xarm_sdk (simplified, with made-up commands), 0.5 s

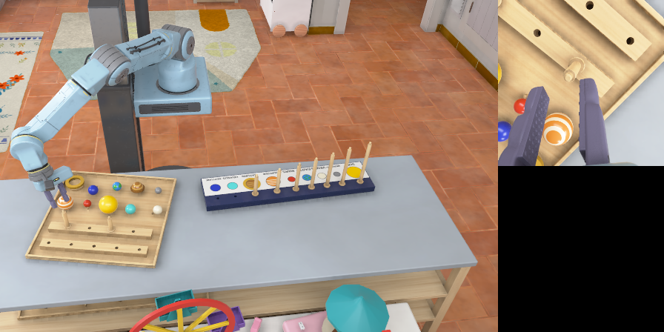R -328 -580 128, 26 -33 -91, -78 -62 0, 28. Camera 27 -1695 1199, 15 75 -65, 99 -15 5
arm.set_servo_cartesian([-328.1, -579.6, 127.6, 179.7, -24.7, -51.6])
arm.set_gripper_position(333)

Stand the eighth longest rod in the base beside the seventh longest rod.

arm.set_servo_cartesian([-317.6, -586.6, 77.9, 179.7, -24.7, -51.5])
